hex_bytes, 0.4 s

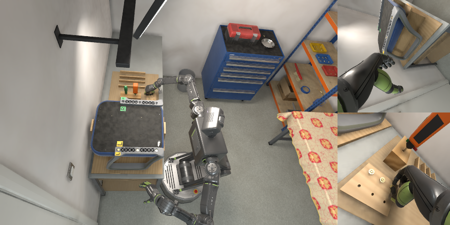R 33 1711 1252, -1 100 1, -99 0 -11, 0, tips 18 34 106, 19 55 108, 6 44 67, -10 41 60, -22 41 53. L 39 1381 266, -58 81 -9, 13 -1 -99, 73, tips 15 -3 125, 21 -91 126, 4 -91 125, -13 -91 122, -27 -92 108. Base. Camera 2486, 11 84 53, 99 -13 0

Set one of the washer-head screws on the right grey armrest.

8018016DF81C8027FDFFF8008008008008008008008008008008008008008008007FD7FC8038008008003D8800800800800800800800800800800800800800800800800800800
